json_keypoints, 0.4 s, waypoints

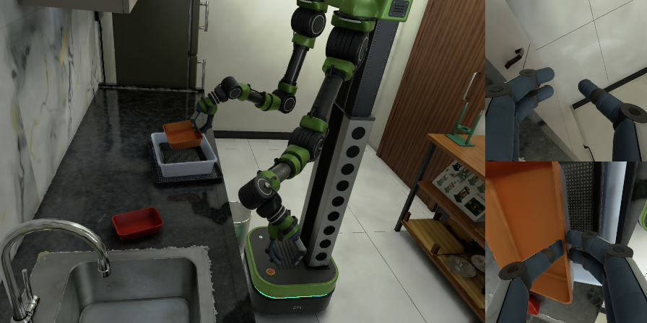R 567 4 1017, 30 5 -95, -94 -17 -30, 0, tips 0 -7 145, 12 7 146, -12 7 146. L 340 712 946, -21 11 -97, -86 46 24, 28, tips 0 23 146, 12 -22 147, -12 -22 147. Base. Camera 668 1440 1709, -19 -85 -50, -98 15 11
{"right": {"points": [531.4, -2.0, 1131.6, 576.2, 5.7, 1020.1, 557.4, 2.3, 1014.1], "thumb": [0.0, -7.0, 144.8], "index": [11.5, 7.2, 146.1], "middle": [-11.5, 7.4, 146.0]}, "left": {"points": [364.6, 698.5, 1062.4, 319.2, 723.0, 951.4, 360.1, 701.0, 940.1], "thumb": [0.0, 23.0, 145.5], "index": [11.5, -21.8, 146.6], "middle": [-11.5, -21.8, 146.7]}, "base": [0.0, 0.0, 0.000]}

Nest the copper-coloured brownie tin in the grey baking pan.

{"right": {"points": [576.9, 4.2, 1043.3, 579.0, 4.3, 922.9, 559.4, 0.8, 924.2], "thumb": [0.0, 15.4, 131.7], "index": [11.5, -12.8, 136.0], "middle": [-11.5, -11.6, 135.9]}, "left": {"points": [365.2, 698.5, 1061.5, 319.7, 722.6, 950.5, 360.7, 700.5, 939.3], "index": [11.5, -22.3, 146.5], "middle": [-11.5, -22.3, 146.7]}, "base": [-0.2, -0.3, 0.000]}
